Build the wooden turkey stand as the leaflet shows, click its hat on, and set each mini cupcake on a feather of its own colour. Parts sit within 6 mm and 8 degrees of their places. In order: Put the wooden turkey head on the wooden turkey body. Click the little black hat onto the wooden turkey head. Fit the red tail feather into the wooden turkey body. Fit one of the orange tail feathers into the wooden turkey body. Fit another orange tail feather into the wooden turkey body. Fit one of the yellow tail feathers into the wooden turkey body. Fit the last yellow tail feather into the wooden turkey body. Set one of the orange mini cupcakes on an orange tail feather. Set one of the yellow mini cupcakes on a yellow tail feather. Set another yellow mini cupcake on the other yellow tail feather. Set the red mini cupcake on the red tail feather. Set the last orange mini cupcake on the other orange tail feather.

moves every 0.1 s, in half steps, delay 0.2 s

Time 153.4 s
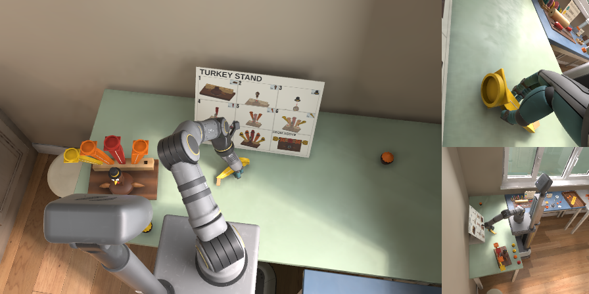C564 R501863405493599515555516418023t513521604i518557606m503557606e466754370

hold
hold
R496468501504500503500
R488440502511498507500
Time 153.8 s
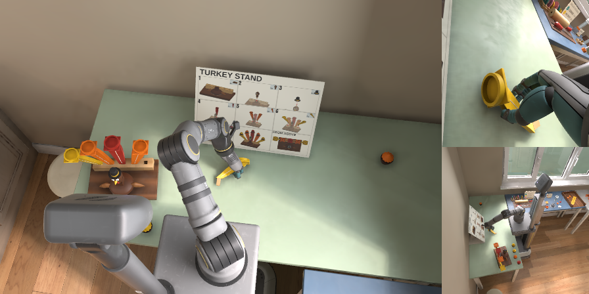C564 R501863405493599515555516418023t513521605i517557606m503556605e466754370

R473430506522498515500
R456444506533496520500
R449466509540496525500
R443484510544496524500
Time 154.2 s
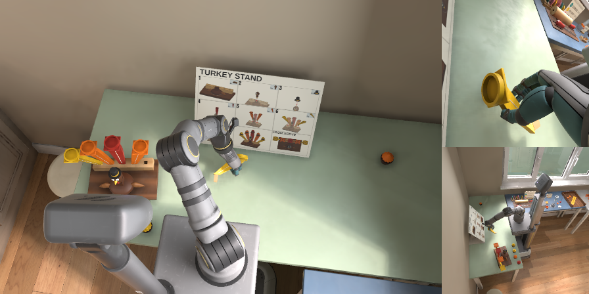C564 R497854406487596525554528421023t513521605i517557606m503556605e467744364

R441494510544498524500
R437500510545500522500
R433500509547500520500
R431500509549502518500
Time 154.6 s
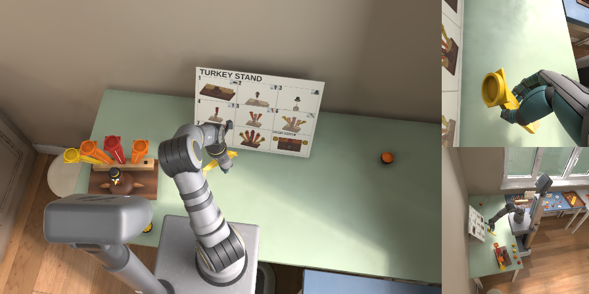C564 R487852408474584547550553432023t513521605i517557606m503556605e470736358

R431498509550502513500t500516495i500489497
R431496509550504509500
R429492510551506505500
R429490510551508503500
